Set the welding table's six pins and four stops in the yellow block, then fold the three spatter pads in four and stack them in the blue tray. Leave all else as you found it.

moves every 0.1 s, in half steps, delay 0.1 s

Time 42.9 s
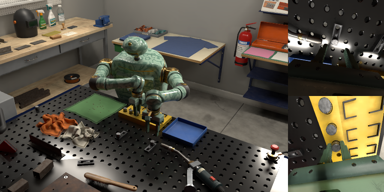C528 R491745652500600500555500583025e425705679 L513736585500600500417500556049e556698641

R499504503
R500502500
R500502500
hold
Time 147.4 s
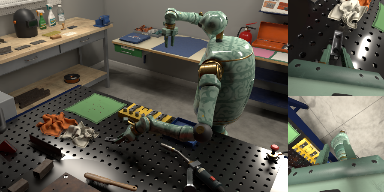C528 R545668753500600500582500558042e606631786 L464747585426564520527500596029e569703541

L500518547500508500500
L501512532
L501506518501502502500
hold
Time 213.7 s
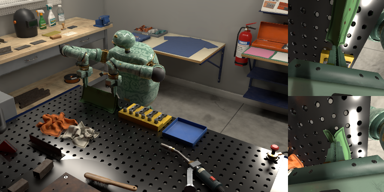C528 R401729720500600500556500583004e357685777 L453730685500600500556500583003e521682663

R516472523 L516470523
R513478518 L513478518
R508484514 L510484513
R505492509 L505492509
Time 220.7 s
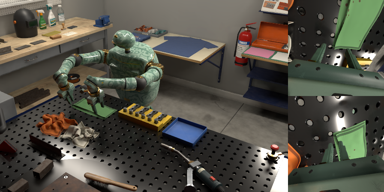C528 R380744690516596525553470579026e378692748 L432741656512598518552478583058e494697665

R484468512485490506500 L490490522494468501500
R479476520490482503500 L491492524494468501500
R477480523492480502500 L491492524493468500500
R472482524494482501500 L489492525495468499500
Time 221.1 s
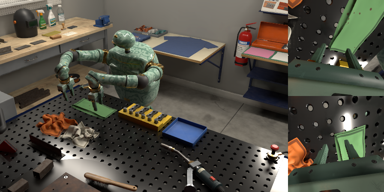C528 R377737692509598515549482585050e371687756 L430738660507599514532484594059e496694664

R470482525494482501500 L489492525496468500500
R472484524492482502500 L489492525494468501500
R475484524492480502500 L491492524494466501500
R473482525495480503500 L490492527494468501500
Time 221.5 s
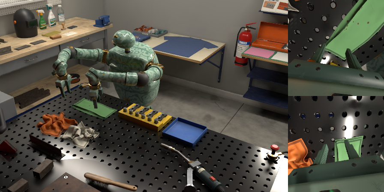C528 R371734697506599511537488592050e366684764 L427737665504599510508489599059e497690665

R470484525495482503500 L491490524493468500500
R472484524492482502500 L491492524493468500500
R472482524492482502500 L491492524494468501500
R474482523494482501500 L492492526494468501500
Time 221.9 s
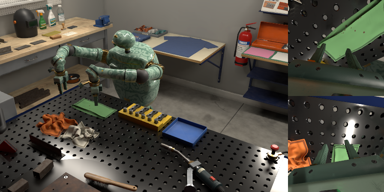C528 R365731702503600506523494597050e362682771 L425735670502600506484495599059e496686666

R476484522495484503500 L493492523494470501500
R479486520495484503500 L493494520496474500500
R484488516497488502500 L495494515497480499500
R488492512496492500500 L497494511497486499500
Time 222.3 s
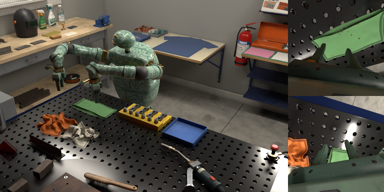C528 R359728706500600501511499599050e359680778 L423734675500600501462499593059e495681668

R494496506498496501500 L499496505498492501500
R499498503500498500500
hold
hold
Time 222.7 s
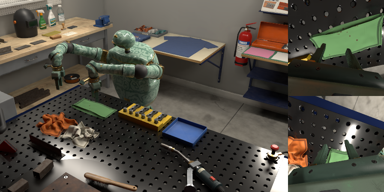C528 R358727708500600500507500600050e358680780 L422734676500600500456500590059e494680669

hold
R501498502
L500502504500498500500
L498506508500492500500
L496512512500486500500
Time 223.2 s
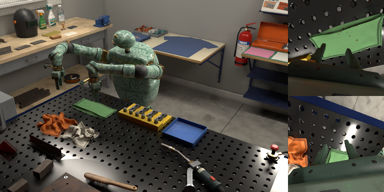C528 R358727708500600500507500600050e358680780 L422734676500600500455500589059e494680669

L491518517500478500500
L491524520500474500500
L490526522500470500500
L489528525500468500500
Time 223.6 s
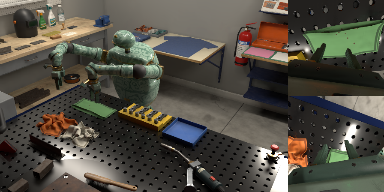C528 R358727708500600500507500600050e358680780 L420739680500600500440500580059e492680670

L488528526500466500500
L487530524500466500500
L490530522500468500500
L494534517500476500500
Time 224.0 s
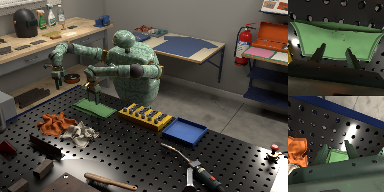C528 R358727708500600500507500600050e358680780 L418745685501600500422500563059e488680672

L496540512501488502500
L497540507501496502500
L499532503
L501520502
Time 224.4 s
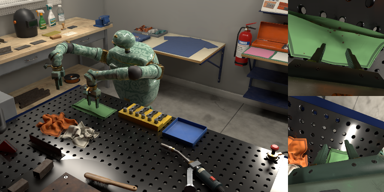C528 R358727708500600500507500600050e358680780 L417754687500600501417500556059e486683672

hold
hold
hold
L501500502
L501504502
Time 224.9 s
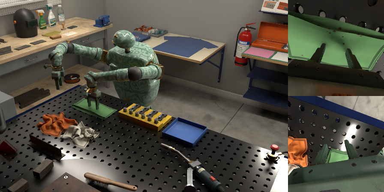C528 R358727708500600500507500600050e358680780 L417755687500600501417500556059e486685672

L500506500
L500506500
L501504502498500501483
L501502502
